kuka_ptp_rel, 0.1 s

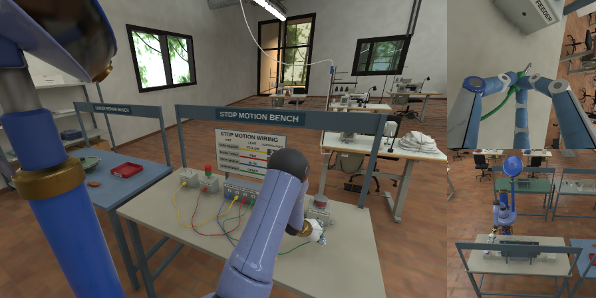R joints 14 39 3 121 30 -34 44, 608 -174 929, 67 -40 -63, -17 -90 40, 6, tips 0 -15 145, 3 1 140, -13 8 145. Torso joints 581. Base. Camera -153 -104 1604, 84 40 -37, 42 -91 -5

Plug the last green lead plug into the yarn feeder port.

PTP_REL {A1 3.54, A2 0.43, A3 2.00, A4 0.07, A5 -7.53, A6 -0.01, A7 1.38}
GRIP(6.4)
SET_thumb({thumb_x 0.0, thumb_y -0.8, thumb_z 0.9})
SET_middle({middle_x 0.2, middle_y -1.0, middle_z -0.3})
